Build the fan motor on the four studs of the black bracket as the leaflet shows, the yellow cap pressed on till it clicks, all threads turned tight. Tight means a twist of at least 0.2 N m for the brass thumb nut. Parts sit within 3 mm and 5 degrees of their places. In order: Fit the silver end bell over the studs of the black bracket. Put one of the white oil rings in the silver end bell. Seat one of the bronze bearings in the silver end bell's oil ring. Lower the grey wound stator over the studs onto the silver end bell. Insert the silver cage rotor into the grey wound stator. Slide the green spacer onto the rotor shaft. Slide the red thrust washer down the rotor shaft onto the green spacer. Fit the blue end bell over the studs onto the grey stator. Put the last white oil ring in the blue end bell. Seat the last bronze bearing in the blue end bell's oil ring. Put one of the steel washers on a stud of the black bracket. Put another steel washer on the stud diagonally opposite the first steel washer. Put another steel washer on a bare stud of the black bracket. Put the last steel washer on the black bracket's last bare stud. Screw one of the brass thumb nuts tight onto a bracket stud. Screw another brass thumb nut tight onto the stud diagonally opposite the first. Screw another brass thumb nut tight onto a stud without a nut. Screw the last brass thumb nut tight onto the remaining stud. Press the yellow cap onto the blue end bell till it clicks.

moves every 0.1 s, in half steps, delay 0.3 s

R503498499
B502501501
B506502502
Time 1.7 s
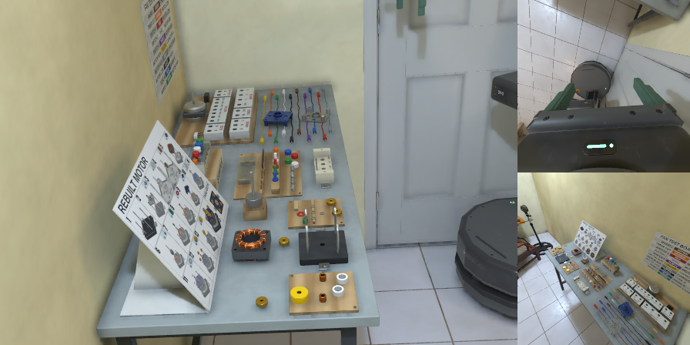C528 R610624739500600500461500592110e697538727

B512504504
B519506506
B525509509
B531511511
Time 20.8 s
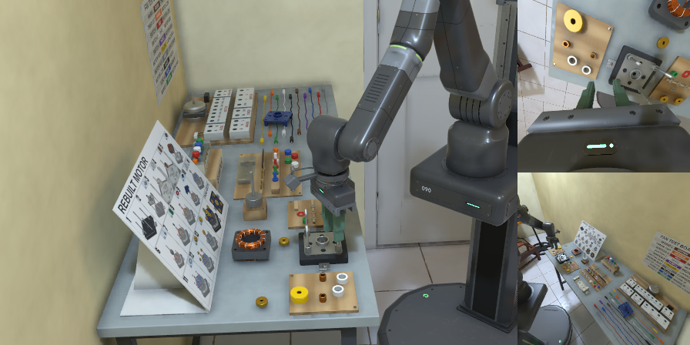C528 R524684509500600501456499590033e577556542

R503514490499494502500
R502504497
hold
R501500503
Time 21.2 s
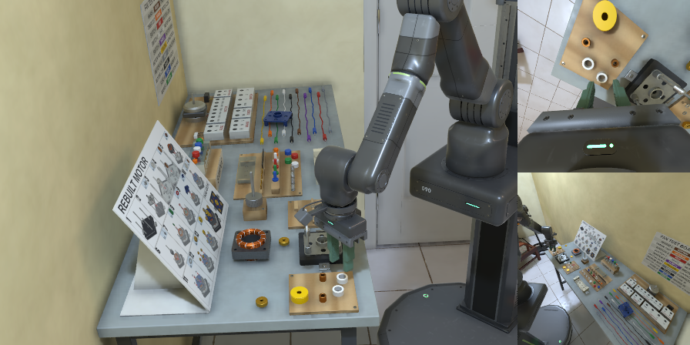C528 R526695501500600501441499581033e574564533

hold
hold
R502514501
R503528502
R503526502
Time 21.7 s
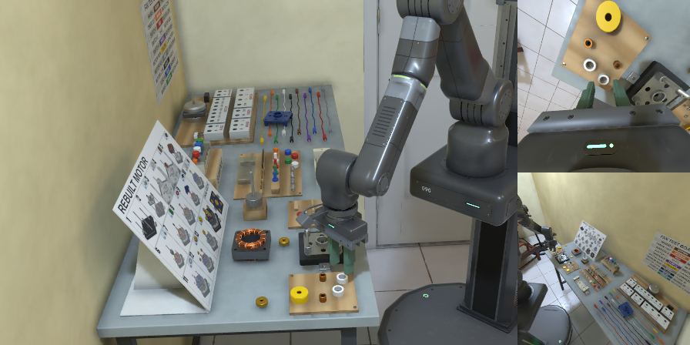C528 R526696500500600500441500581033e574564532

R501518503
hold
R500502500
R502498501500500500483
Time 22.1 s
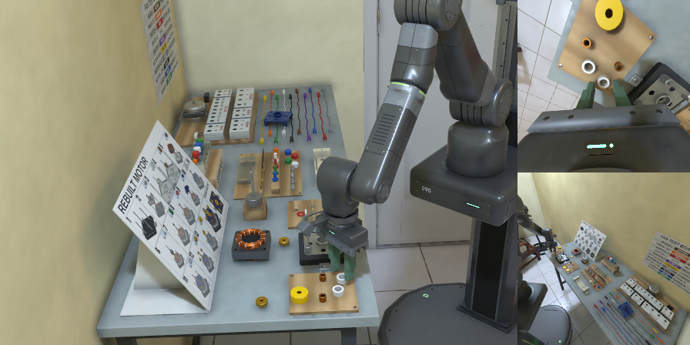C528 R526700500500600500441500581033e572567530

R502498501
hold
hold
hold
hold
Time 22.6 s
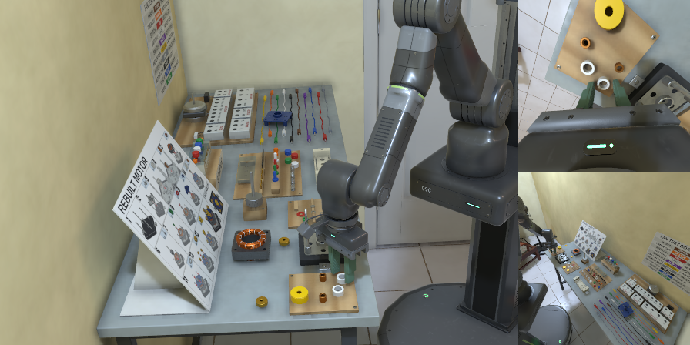C528 R526702501500600500441500581033e572568529

hold
R502498501500500500493
R502498501500500500504
hold
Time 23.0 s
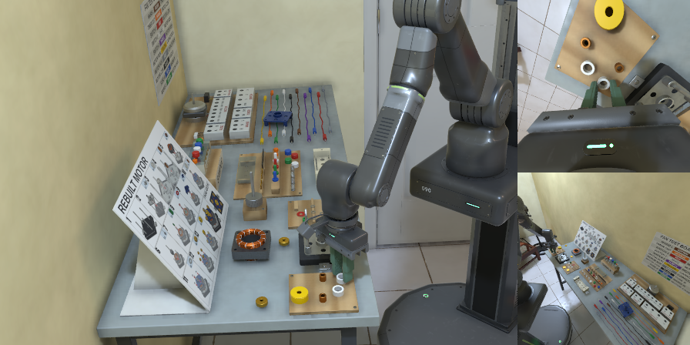C528 R526702501500600500441500581023e572568529

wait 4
R501478503
R499456506
R497440517500508500500
R498450520500512500500
R499476513
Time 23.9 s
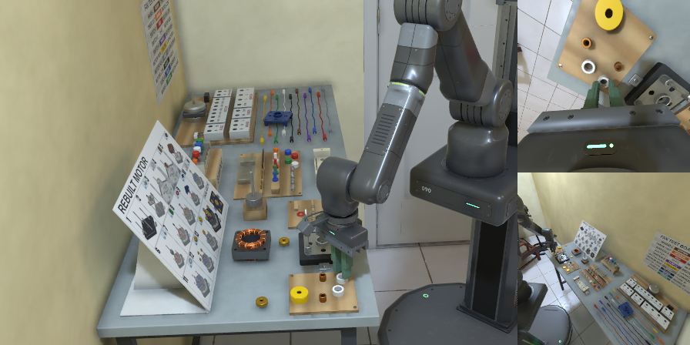C528 R526698501500600500441500581017e572566530

hold
hold
hold
R502498501500500500516
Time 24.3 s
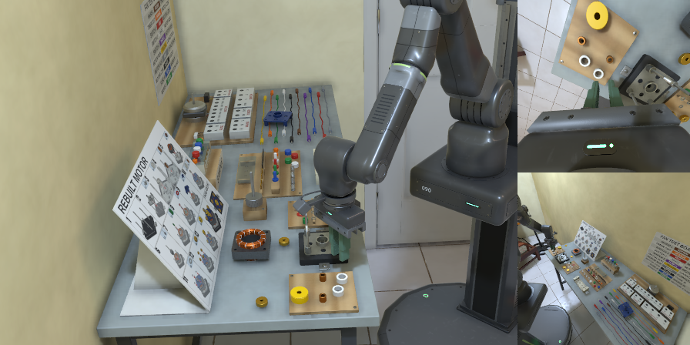C528 R525690504500600500445500584017e575561536

hold
hold
hold
hold
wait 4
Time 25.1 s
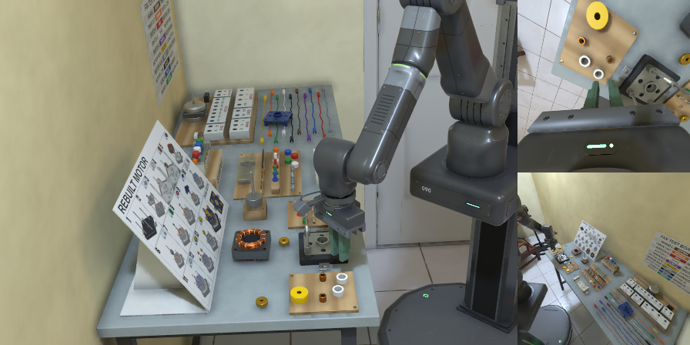C528 R525690503500600500445500584019e575561536

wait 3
R502518497
R502536489
R501542487
R503538488
